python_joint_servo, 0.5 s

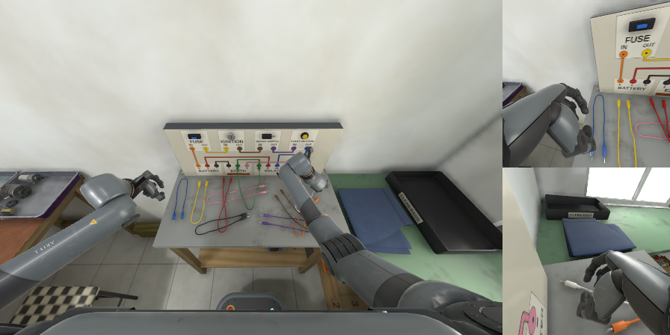R joints 27 5 -13 60 -23 -95 152, 610 -308 34, 42 -13 -90, -57 -80 -15, 9, tips 18 29 108, 25 64 109, 6 44 75, -13 40 66. L joints -19 70 -9 131 30 -56 89, 472 332 169, 12 -36 -92, -82 -56 11, 11, tips 17 -27 107, 26 -65 109, 6 -44 75, -13 -40 67. Torso joints 746. Base. Head 0 49. Camera 129 0 698, 66 0 -75, 0 -100 0
right.servo_j([0.479, 0.089, -0.224, 1.041, -0.394, -1.664, 2.648])
right.gripper.move(0.009)
right.move_thumb(0.018, 0.029, 0.108)
right.move_index(0.025, 0.064, 0.109)
right.move_middle(0.006, 0.044, 0.075)
right.move_ring(-0.013, 0.040, 0.066)
left.servo_j([-0.335, 1.223, -0.161, 2.295, 0.521, -0.983, 1.556])
left.gripper.move(0.011)
left.move_thumb(0.017, -0.027, 0.107)
left.move_index(0.026, -0.065, 0.109)
left.move_middle(0.006, -0.044, 0.075)
left.move_ring(-0.013, -0.040, 0.067)
torso.move(0.746)
base.move(0.000, 0.000, 0.000)
head.move(0.002, 0.850)

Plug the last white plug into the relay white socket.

right.servo_j([0.502, 0.125, -0.287, 0.878, -0.403, -1.511, 2.615])
right.gripper.move(0.001)
right.move_thumb(0.018, 0.033, 0.106)
right.move_index(0.025, 0.058, 0.107)
right.move_middle(0.006, 0.044, 0.072)
right.move_ring(-0.013, 0.040, 0.064)
left.servo_j([-0.337, 1.223, -0.159, 2.295, 0.522, -0.982, 1.556])
left.move_thumb(0.017, -0.027, 0.108)
left.move_index(0.026, -0.066, 0.109)
left.move_middle(0.006, -0.044, 0.074)
left.move_ring(-0.013, -0.041, 0.067)
head.move(0.004, 0.851)
